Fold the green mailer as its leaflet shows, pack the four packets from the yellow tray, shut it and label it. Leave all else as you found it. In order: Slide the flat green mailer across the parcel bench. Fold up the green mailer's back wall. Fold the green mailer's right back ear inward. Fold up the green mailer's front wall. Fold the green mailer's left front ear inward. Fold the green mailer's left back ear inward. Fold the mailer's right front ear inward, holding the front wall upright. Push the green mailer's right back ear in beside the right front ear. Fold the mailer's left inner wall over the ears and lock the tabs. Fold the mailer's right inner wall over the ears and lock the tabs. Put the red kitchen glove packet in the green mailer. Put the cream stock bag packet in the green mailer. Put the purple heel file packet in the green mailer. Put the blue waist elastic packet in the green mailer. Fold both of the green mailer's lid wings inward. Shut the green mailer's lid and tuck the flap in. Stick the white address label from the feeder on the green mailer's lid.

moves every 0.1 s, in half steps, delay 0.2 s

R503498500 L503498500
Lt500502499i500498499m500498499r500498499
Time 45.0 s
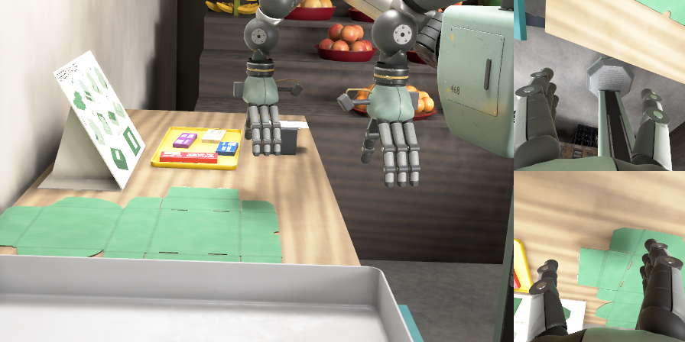C515 R503600675501600500528500404126t500425645i523574647m500574647r477574647e538504736 L558587585499600500472500596126t500576645i523426647m500426647r477426647e599493526

Lt500510494i500490495m500490495r500490495
Lt500519487i500480489m500480489r500480489
Lt500523483i500476485m500476485r500476485
Lt500519484i500481486m500481486r500481486
hold
Lt500506494
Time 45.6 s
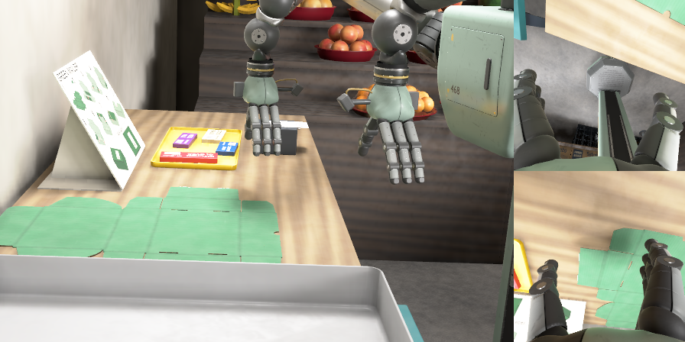C515 R503600675501600500528500404126t500425645i523574647m500574647r477574647e538504736 L558586585499600500472500596126t500598629i523400631m500400631r477400631e599493526

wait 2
Rt500498499i500503499m500503499r500503499 Li500499499m500499499r500499499
Rt500490494i500510495m500510495r500510495
Rt500481487i500520489m500520489r500520489
Rt500477482i500524484m500524484r500524484
Rt500481484i500519486m500519486r500519486
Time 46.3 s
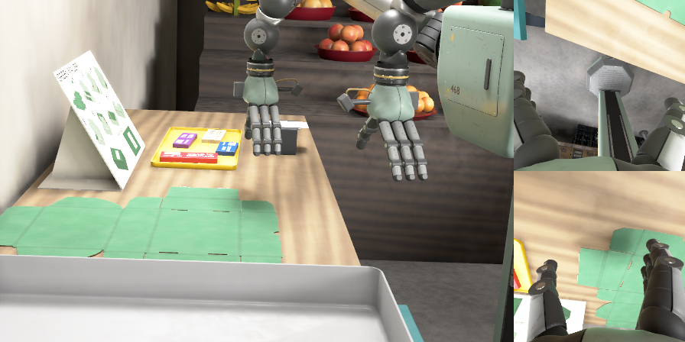C515 R503600675501600500528500404126t500417640i523583642m500583642r477583642e538504736 L558586585499600500472500596126t500602625i523399629m500399629r477399629e599493526

hold
hold
hold
Rt500498499
R502494499 L502494499
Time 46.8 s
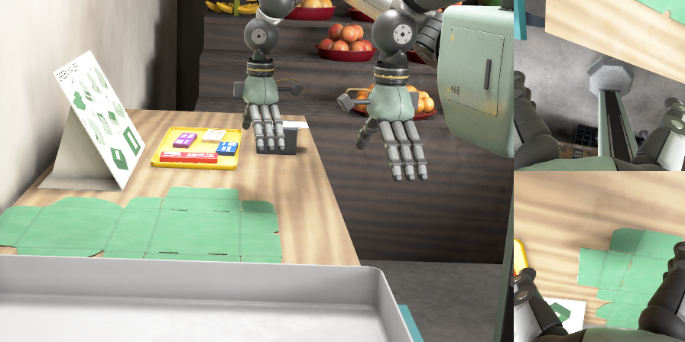C515 R503600675501600500528500404126t500399625i523601629m500601629r477601629e538504736 L558586585499600500472500596126t500602625i523399629m500399629r477399629e599493526

R502482499e498484497 L502484499e497486500
R503466500e498468497 L503468500e496468501
R503454500e498456497 L503454500e498456501
R503446500e500454497 L503446500e501454502
R503446500e500456497 L503448500e501456502
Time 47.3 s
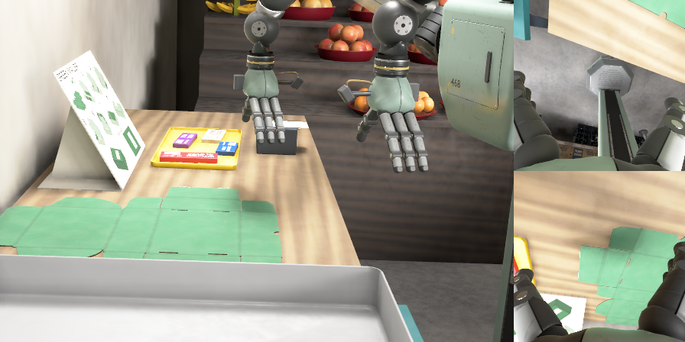C515 R503592675501600500528500404126t500397625i523601629m500601629r477601629e538498736 L558579585499600500472500596126t500602625i523399629m500399629r477399629e599487526

R500454500e498460497 L501456502e498460501
R500462500e496462495 L500460500e496462501
R502460499e498460497 L500458500e497460500
R503460500e498460497 L503460500e497462500
R503458500e498460497 L503460500e497462500
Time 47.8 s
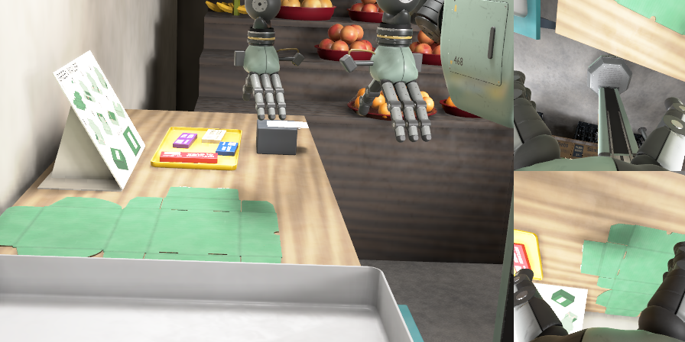C515 R503581675501600500528500404126t500397625i523601629m500601629r477601629e538486736 L557568585499600500472500596126t500602625i523399629m500399629r477399629e599476527

R503462500e498462497 L503462500e496462501
R503472500e495466497 L503472500e493466501
R503488500 L503488500e493482501
hold
hold
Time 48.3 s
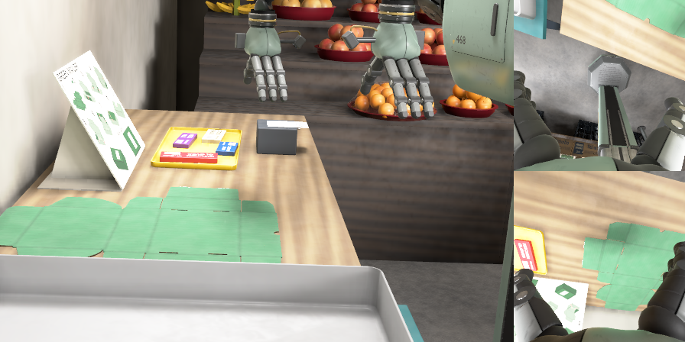C515 R503573675501600500528500404126t500397625i523601629m500601629r477601629e538477736 L558560585499600500472500596126t500602625i523399629m500399629r477399629e599467526

hold
hold
B499500499
B492502490
B479506473
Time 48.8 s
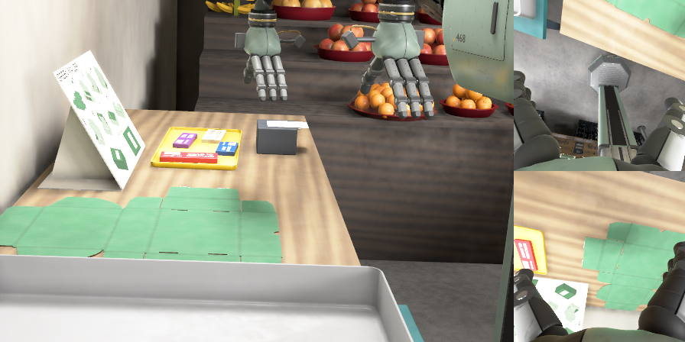C515 R503573675501600500527500404126t500397625i523601629m500601629r477601629e538477736 L558560586499600500472500596126t500602625i523399629m500399629r477399629e599467527

B466511455
B457514444
B454515441
B455514443
B465511455
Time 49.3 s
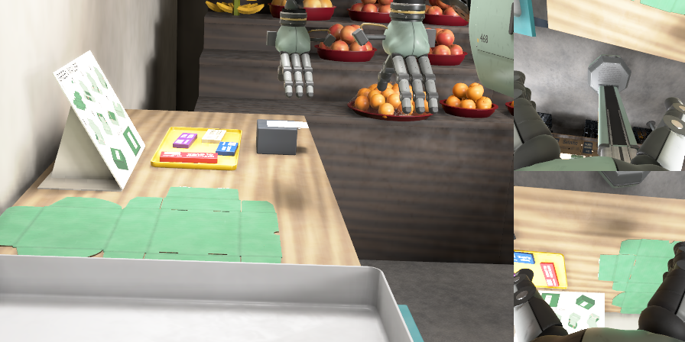C515 R529573696500600500511500401126t500397625i523601629m500601629r477601629e573477751 L568560599499600500488500599126t500602625i523399629m500399629r477399629e599467533

B478507470
hold
hold
hold
L503498500
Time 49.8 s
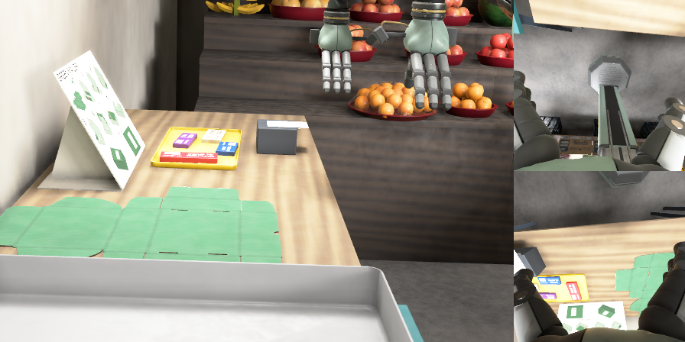C515 R543573706501600500502500400126t500397625i523601629m500601629r477601629e593478756 L573560605500600500498500600126t500602625i523399629m500399629r477399629e598467538

hold
hold
hold
hold
hold
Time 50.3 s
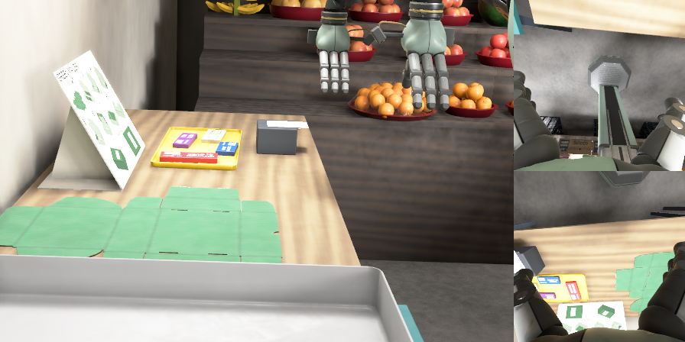C515 R544573706500600500502500400126t500397625i523601629m500601629r477601629e593477756 L574560605499600500498500600126t500602625i523399629m500399629r477399629e599467538

hold
R460518475503500510500 L455516504499476506500
R416540451504500522500 L405532508499450511500
R394554438504500525500 L380542505500440513500
R393552441504500525500e439524426 L379540498500440513500e455526540
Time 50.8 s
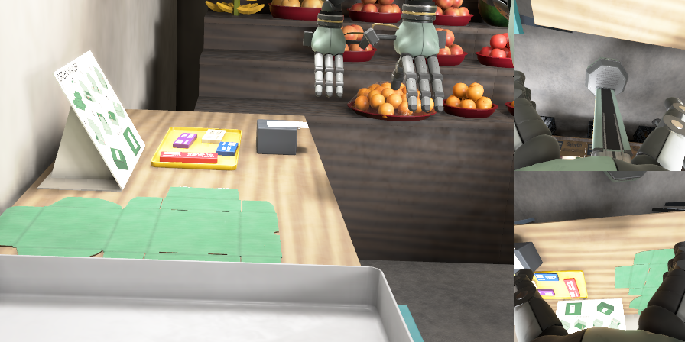C515 R535577701493600502502502400126t500397625i523601629m500601629r477601629e587479750 L564563606496600499480500598126t500602625i523399629m500399629r477399629e594469541

R398550440505500526500e444526422 L385534493501440514500e461524538
R403546441505500529500e447536419 L390528489502440516500
R403548441505500529500 L394528481504440518500
R399550439505498529500e452570426 L393528477506440518500
R399550439504498528500e457590435 L395526473506440518500
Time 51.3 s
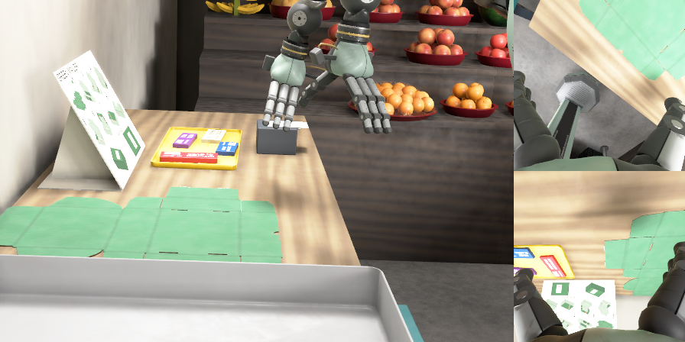C515 R506591686471595507501507400126t500397625i523601629m500601629r477601629e572488729 L532573604486599496431493572126t500602625i523399629m500399629r477399629e583477550

R402550442505500526500e464588424 L400524469508442517500
R402552442505500526500e473576407 L407522466509442518500
R402550439505500529500e479588402 L415520462509442518500
R407548443504500528500 L424518461512444519500
R414548448504500525500 L429518461514448517500
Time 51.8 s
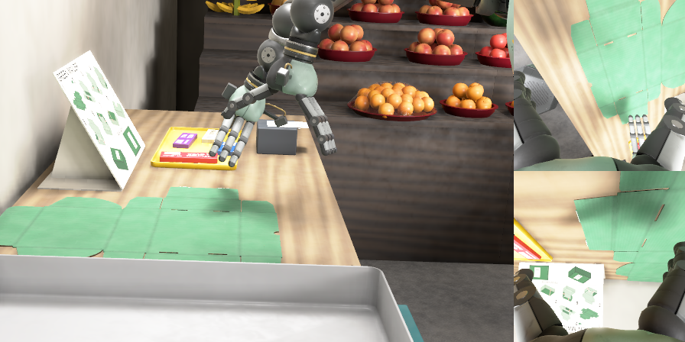C515 R478605670450586511499512401126t500397625i523601629m500601629r477601629e564509708 L505580596474596493406477525126t500602625i523399629m500399629r477399629e577487555

R440528466504500518500 L434518458514446517500
R478508484 L438520457515446519500
R498496501499498506500 L445520459516446520500
L450522458518444519500
L454526460519446518500
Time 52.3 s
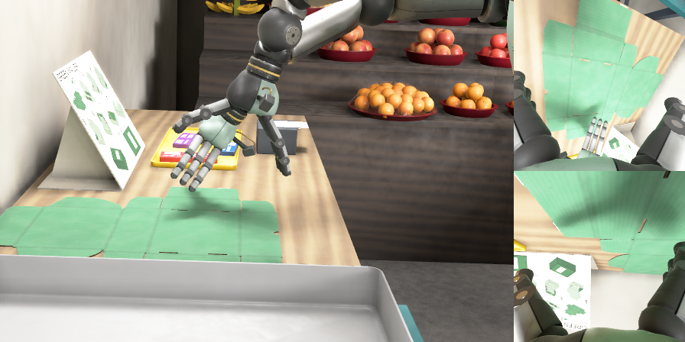C515 R465612663440579513497515401126t500397625i523601629m500601629r477601629e564522693 L487585585463593491412462473126t500602625i523399629m500399629r477399629e574497554

L458530459520448520500
L464532460522448521500
L470534462523446520500
L475538468523448520500
L478540472524450522500
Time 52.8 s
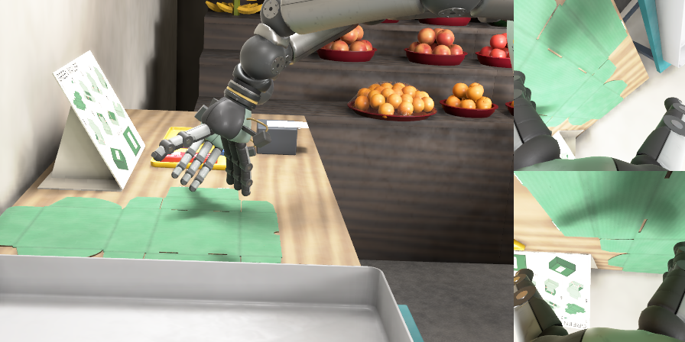C515 R465612663439579513498514401126t500397625i523601629m500601629r477601629e564522694 L475594573453588488445460427126t500602625i523399629m500399629r477399629e573509551

L479544476527450522500e501548494
L481548479527450522500e500548503
L483554485527452522500
L486556488529454521500
L492538493519468515500
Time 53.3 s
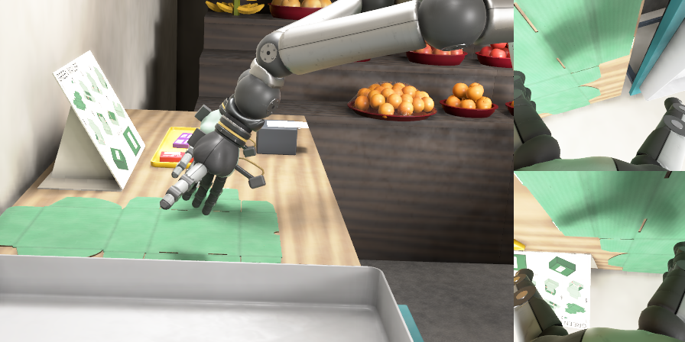C515 R465612663439579513498514401126t500397625i523601629m500601629r477601629e564521693 L468607567444581485492476403126t500602625i523399629m500399629r477399629e574521549

L497512500508488507500
hold
hold
hold
hold
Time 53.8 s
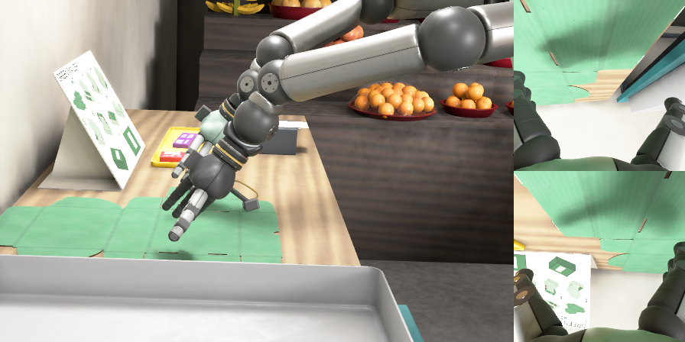C515 R465612663439579513498514401126t500397625i523601629m500601629r477601629e564521693 L466612566441579484507486401126t500602625i523399629m500399629r477399629e574527549

L504496502
R506496505 L505494503
L505494503
hold
hold
R504504502 L503502500
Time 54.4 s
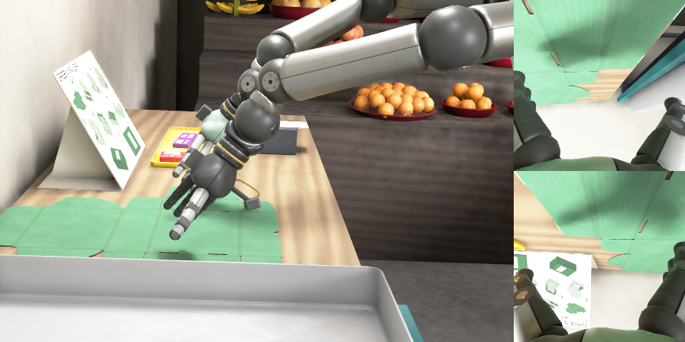C515 R465612663439579513498514401126t500397625i523601629m500601629r477601629e564521694 L467612566441579484507486401126t500602625i523399629m500399629r477399629e574526549

R505536503 L503532500
R505566506e508566481 L501560502
R504572505e512574476 L501566502
R504556505 L501552502
R504528502 L503524500
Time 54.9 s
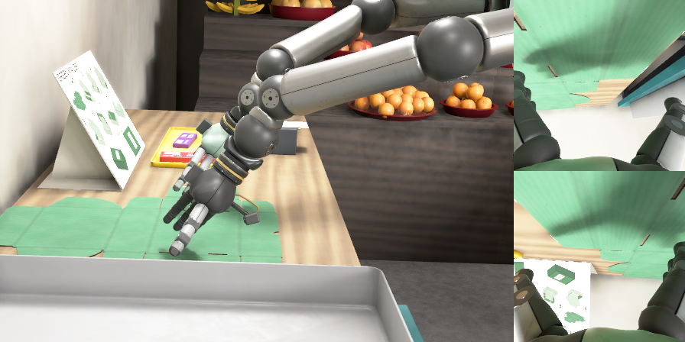C515 R465625664440579513498515401126t500397625i523601629m500601629r477601629e565531692 L466624566441579484507486401126t500602625i523398629m500399629r477399629e574533552

L508514501
R506510501
hold
R508508501 L508510504
R522510503 L522510506
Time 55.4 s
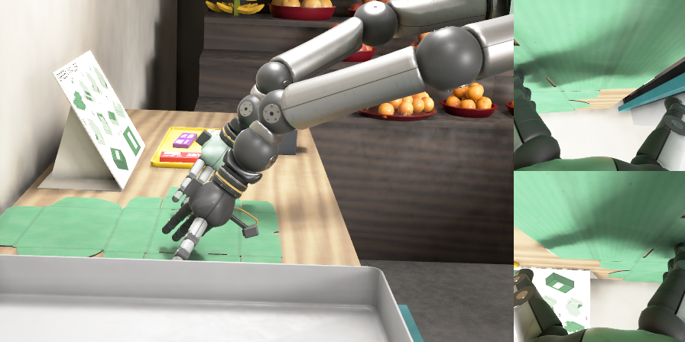C515 R465626664439579511497512401126t500397625i523602629m500601629r477601629e566533692 L466624566441579486508488401126t500602625i523398629m500399629r477399629e574535553

R542514505 L542512508
R557514508 L560512509e514492466
R564512511 L567510511492502499500
R568510513509496498500 L572510515i500499499
R574510516 L578510518492500499500
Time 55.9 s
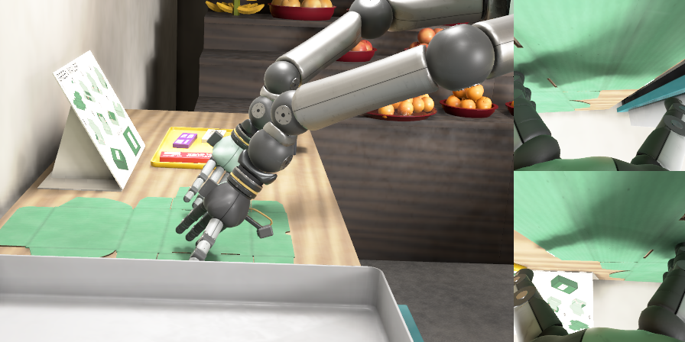C515 R475626665439579511496511401126t500397625i523602628m500601629r477601629e564529703 L476624567440579486509489401126t500602625i523398629m500399629r477399629e578532543

R577512521509496498500e500482538 L580510521
R578512525 L584510526
R579510530509494498500 L585510530i500498499e512502486
R579510532 L584510533493502498500e507498492
R577510537 L581510538493500498500i500499499e503506498
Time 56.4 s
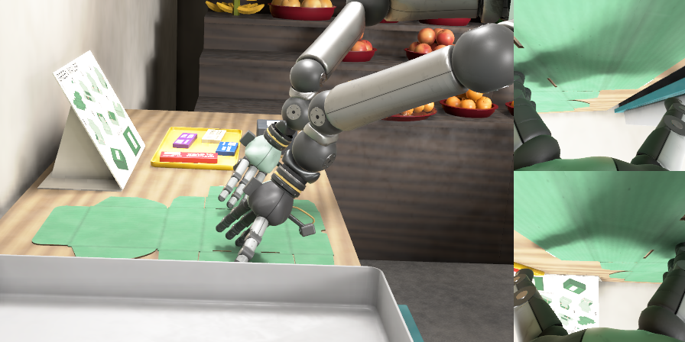C515 R493626670439579510498511401126t500397625i523602628m500601629r477601629e565523717 L496625572440579485510489401126t500602625i523397628m500399629r477399629e585531533

R572512537 L578508541e499512506
R568510541510496500500 L575508541
R565510541 L569508540492502499500
R560510542510496500500 L564508539492500499500
R555510541 L558508538
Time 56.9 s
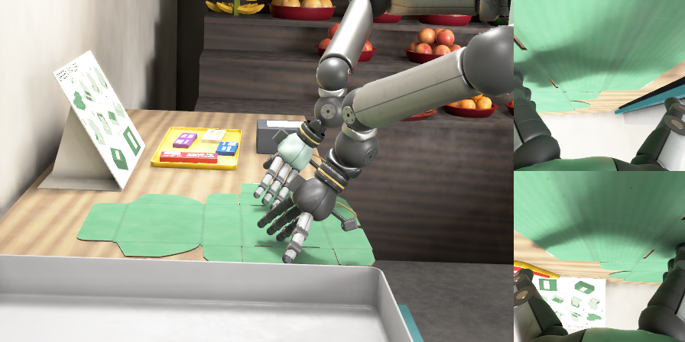C515 R510626679439579509499511401126t500397625i523603628m500601629r477601629e568521731 L514625581440579484511489401126t500602625i523397628m500399629r477399629e587533530

R546510540509496498500e517518538 L551508536
R539510533e513518530 L540508532
R524510522i500499501 L526508520
R513510510
Li500499499
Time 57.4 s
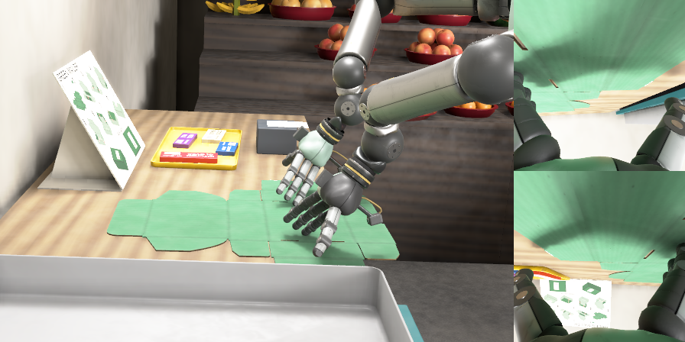C515 R520627687439579508500511401126t500397625i523604627m500601629r477601629e573522741 L525625589441579484512489401126t500602625i523398629m500399629r477399629e585536533

Ri500497502
R508508504508496501500 L508508504
R520510510i500497503 L520508510
R533510520i500497502 L535508516490502497500
R544510524 L547508521492500499500e480516533
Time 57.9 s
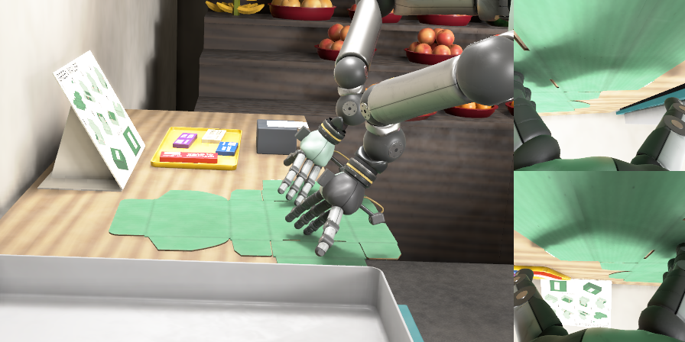C515 R521627687439579508501511401126t500397625i523604627m500601629r477601629e573522743 L526625590441579484512489401126t500602625i523397628m500399629r477399629e585536534

R548508526510496500500i500496503e510516520 L552508525492500499500
R547510527e516524523 L550508522
R540510525510496500500i500497502 L540506519e476512541
R525510516 L526506510e479504534
R515510509
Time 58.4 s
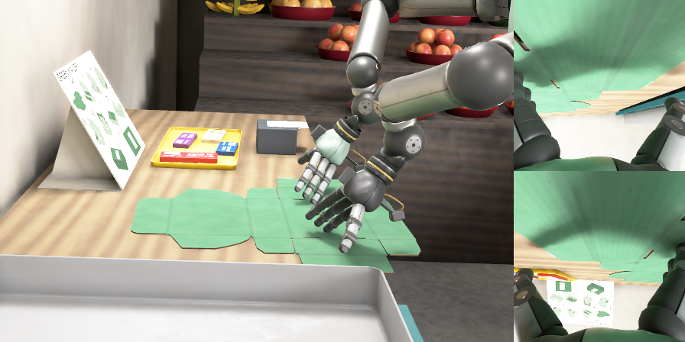C515 R531626693439579507501510401126t500397625i523603628m500601629r477601629e578524751 L537625595441579483513489401126t500602625i523397628m500399629r477399629e582539539

hold
hold
R498468517507498499500 L517470509490506497500i500501500e468462540
R487424525501500502500 L533438523487512493500e442406566
R468404517481510505500i500500501 L543450548481524485500e434392594
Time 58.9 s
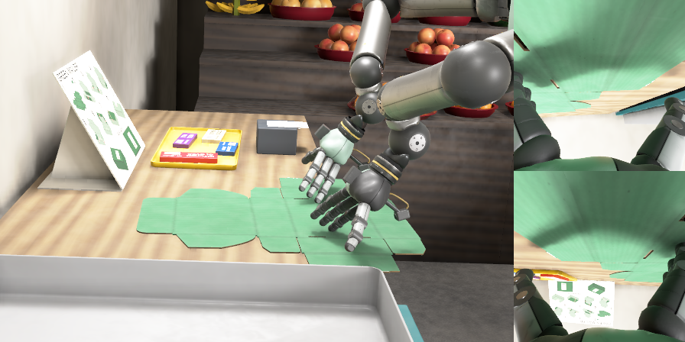C515 R532624694440579508501511401126t500397625i523601630m500601629r477601629e579523753 L540623596442580483512488401126t500602625i523398629m500399629r477399629e579536542

R458410505461520505500i500502498 L560492570477538474500e447412615
R453426499450524504500i500502498 L566516581477546470500i500497498e458436619
R452438500445526505500 L566522578480548468500e471448609
R454448503444526503500 L565522574483550468500e484472584
R457454506443524499500 L564518569485550468500e491496560
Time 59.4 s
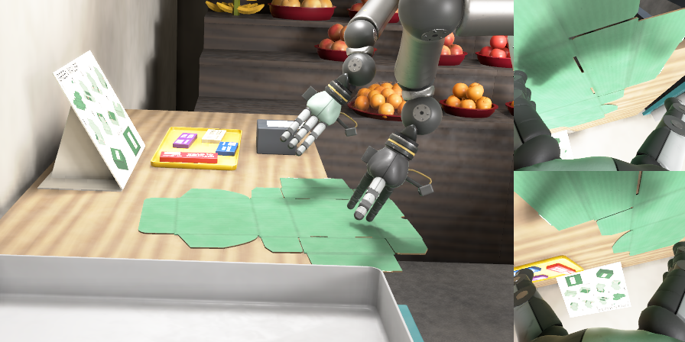C515 R519602696436576489482471406126t500397625i523600630m500601629r477601629e592515767 L556621616457589486469471409126t500602625i523398629m500399629r477399629e567514570

R457462510442524497500 L563514565488552469500e495506542
R460468516441524496500 L561510562489552470500e499506534
R462474522441522493500 L556506558493554472500e496506531
R461478525443520492500 L555504554495554474500e500500526
R463484527443520489500 L548500549497554474500
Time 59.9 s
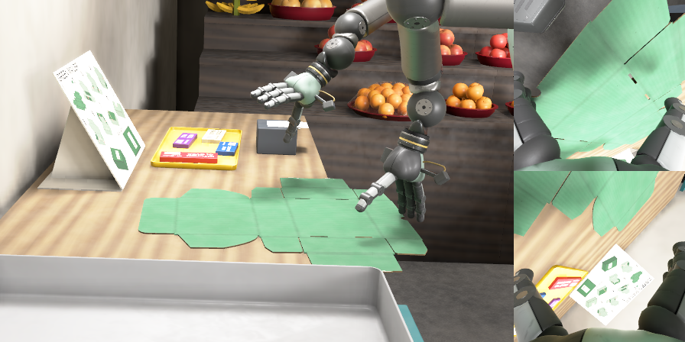C515 R508594700434567467463432437126t500397625i523600630m500601629r477601629e604518776 L572625632475596492427476436126t500602625i523398629m500399629r477399629e566514583

R462490530442520487500 L544498547499556473500e499512508
R462496532443518486500 L534496544502554476500e498516501
R462504532442516484500 L532502541504552476500e498514504
R463512531442514482500 L521518530505540484500
R465516530442512482500 L514534517504524489500
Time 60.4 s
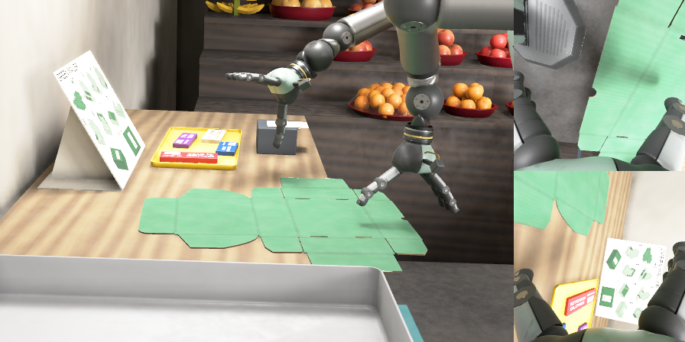C515 R496592709434550444444417492126t500397625i523600630m500601629r477601629e608523778 L583626646497600499401497485126t500602625i523398629m500399629r477399629e566516587

R465522527441510480500 L508546507502510496500
R464530526442510477500 L503548500
R465534520443508476500 L500530497
R467538516443506476500 L500512497
R466544511445502475500 Lt500501500
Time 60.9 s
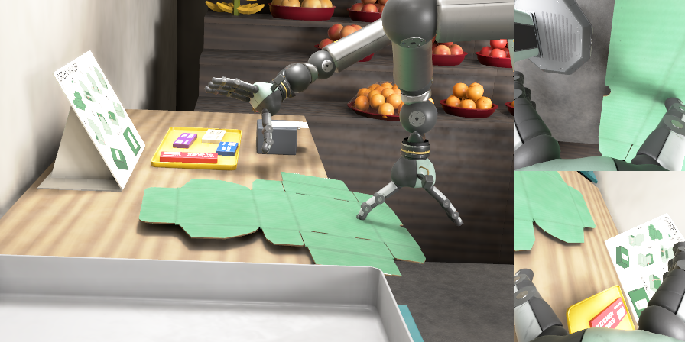C515 R487598716436531430431436534126t500397625i523600630m500601629r477601629e603537773 L584635647499600500400499492126t500602625i523398629m500399629r477399629e566523589

R469550506448502475500
R483558488465502484500
R498564468
R507552447497502500500 L500500497
R508532435
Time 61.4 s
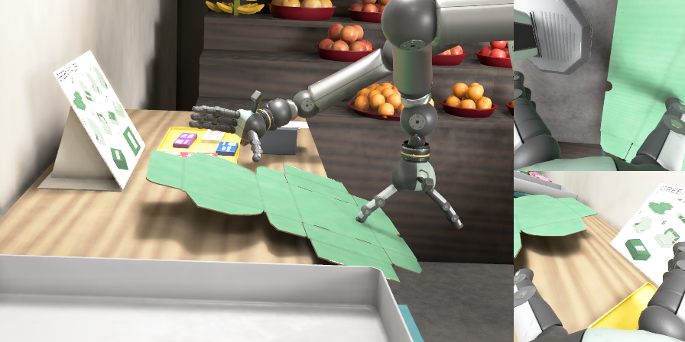C515 R481614713439514422423465554126t500397625i523600630m500601629r477601629e594558754 L584635647499600500400499492126t500603625i523398629m500399629r477399629e566524589

R509514424
R508502420e491498489 L500500497
R509498417e489496489
R508496415 Lt500499500
R507498418
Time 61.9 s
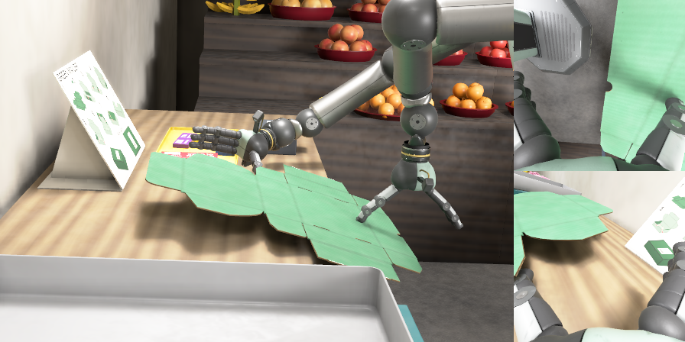C515 R483618694438513422424465554126t500397625i523600630m500601629r477601629e593561751 L584635647499600500400499492126t500603625i523398629m500399629r477399629e566523589

R510498421
R508498448
hold
Lt500501500
hold
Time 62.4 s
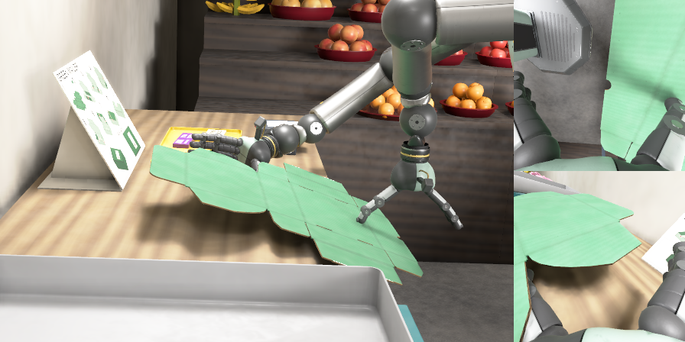C515 R484618679438514422424465554126t500397625i523600630m500601629r477601629e592562748 L584636647499600500400499492126t500602625i523398629m500399629r477399629e566524589

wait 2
R502496496
R501496494
Rt500501500
R502498496
Lt500500499
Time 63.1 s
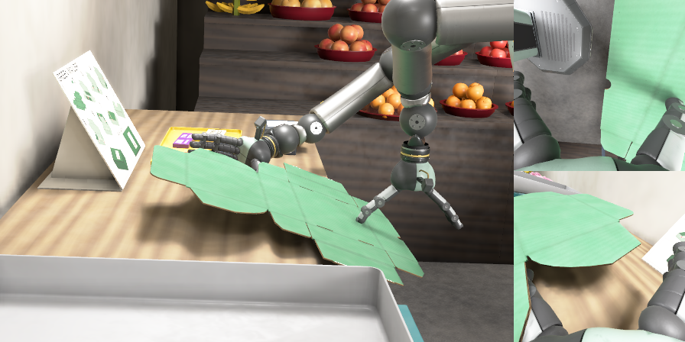C515 R484618679438514422424465554126t500397625i523600630m500601629r477601629e592562748 L584635647499600500400499492126t500603625i523398629m500399629r477399629e566524589

hold
L498490501
Rt500499499 L494470505
L489456511t500501499
Rt500498499 L482454519500502500500
L468464530500502503500
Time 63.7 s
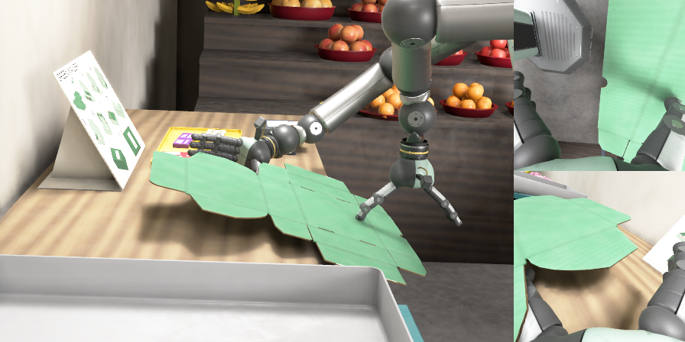C515 R484618679438514422424465554126t500399625i523600630m500601629r477601629e592562748 L583631648500600500400499492126t500601625i523398629m500399629r477399629e566520589

L450480544499500506500
L441492554499500506500
L439498558501500507500e506496553
L447508549501500507500e507504551
L466526531e507518538
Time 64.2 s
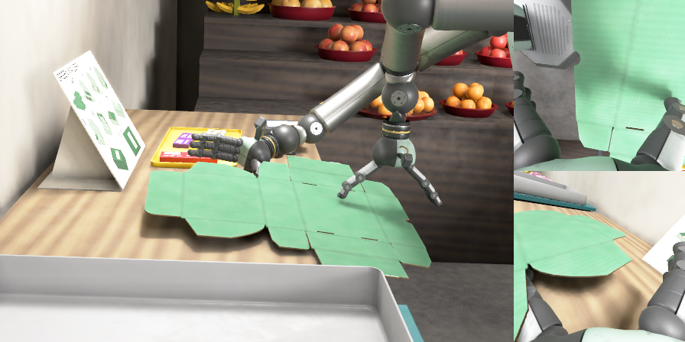C515 R484618679438514422424465554126t500397624i523600630m500601629r477601629e592562748 L569625661496600499400496492126t500601625i523398629m500399629r477399629e567516599

L484542512500500503500
L496550501
R509490498 L502542499501500502500
R523474500 L503528498
R533464500
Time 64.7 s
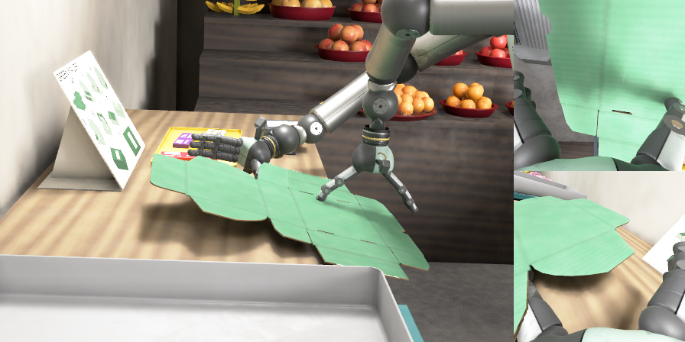C515 R484617679438513423424464554126t500397625i523600630m500601629r477601629e593562749 L564634666490599499401490492126t500603624i523398629m500399629r477399629e568522605

R541464501499498496500t500498498
R547468499 Lt500500501
R553476499t500496495 L505514496
R556484500t500495495e524478537 Lt500499501
R556492500t500494494
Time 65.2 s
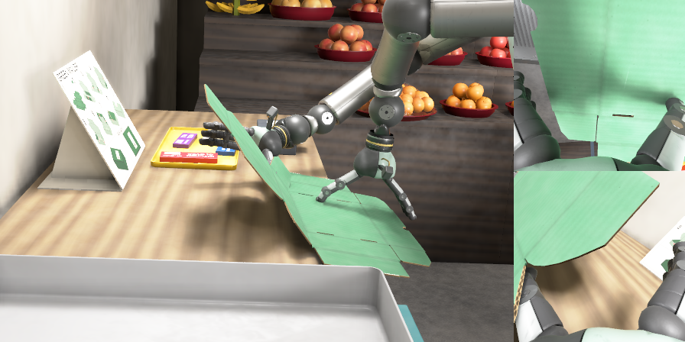C515 R494609680438513423425463554126t500401628i523600630m500601629r477601629e599557760 L564635666487599499401487491126t500604624i523398629m500399629r477399629e569522606

R554500501t500493494
R554510501t500493494 Lt500498502
R554518501 Lt500498502
R551526501t500494493
R538524500t500494493
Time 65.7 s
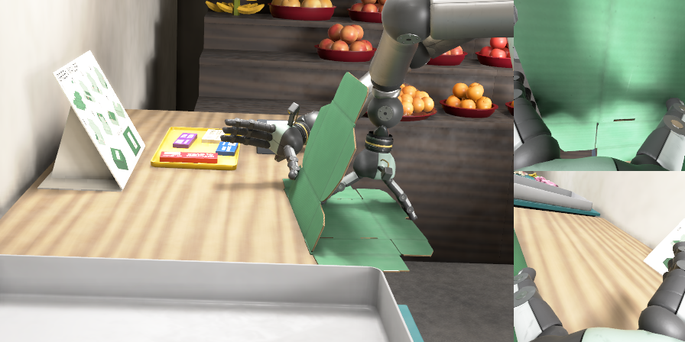C515 R506610681438513423424464555126t500399626i523600630m500601629r477601629e606555767 L564635666489599499401489492126t500603624i523398629m500399629r477399629e569523606

R524516499 Lt500497502
Rt500491491
Lm500498499r500498499
Rt500490490
R506504498 Lm500499499r500499499
